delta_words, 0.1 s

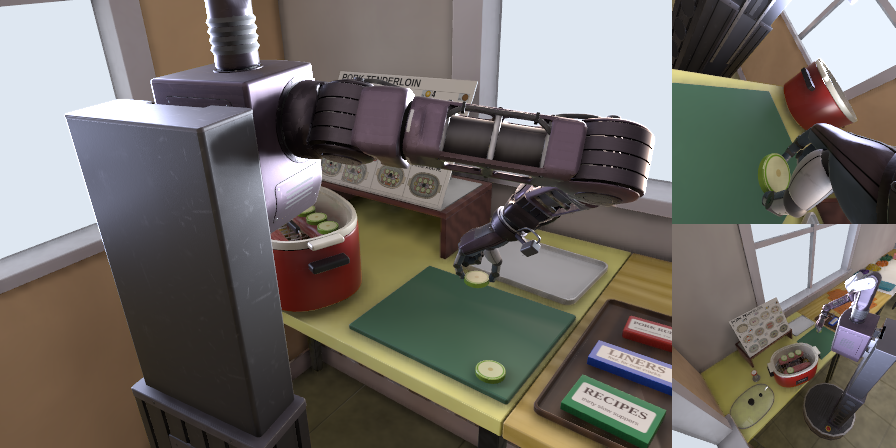R 223 532 855, 7 98 19, -94 0 33, 26, tips 13 12 104, 13 65 105, 5 38 53, -8 35 48, -18 35 43. Base. Camera 628, -3 43 90, 100 8 0

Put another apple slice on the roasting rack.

R left 36 up 23 away 41 tipaway 0 close 15t501513498i502488498m500500500r500500500l500500500 B500500500
